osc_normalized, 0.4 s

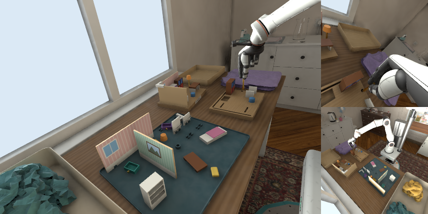R 503 -471 125, -1 0 -100, 50 -86 0, 0, tips 21 56 176, 34 72 178, 9 74 178, -14 57 90, -30 56 81. Base. Camera 267 529 486, 60 -65 -47, -78 -61 -14

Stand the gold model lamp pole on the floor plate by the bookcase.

[0.004, 0.002, -0.009, 0.009, -0.010, 0.000, 1.00, 0.000, 0.000, 0.000, 0.000, 0.000, 0.000, 0.000, 0.000, 0.000, 0.000, 0.000, 0.000, 0.000, 0.000, 0.000, 0.000, 0.000, 0.000]
